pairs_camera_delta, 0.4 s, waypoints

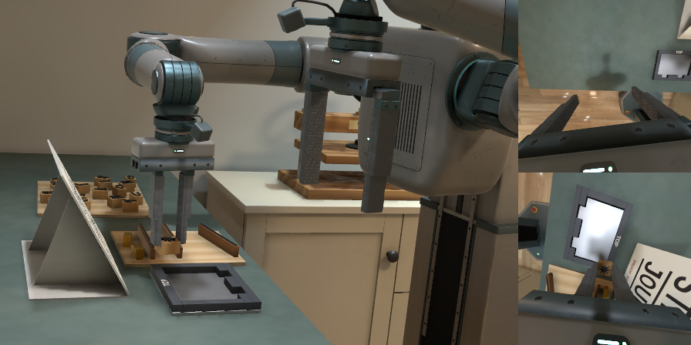R -152 107 1355, -8 97 21, -89 3 -45, 33. L 97 18 978, -9 98 20, -46 -22 86, 128. Base. Camera 467, 9 -98 -20

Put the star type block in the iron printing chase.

R: position x=+50 y=+34 z=-103 rotation rx=-1.3 ry=+8.4 rz=+2.1 grip=-6 | L: position x=+0 y=+0 z=+0 rotation rx=+0.1 ry=+0.0 rz=+0.0 | base forward=+0 left=+0 turn_left=+0.0
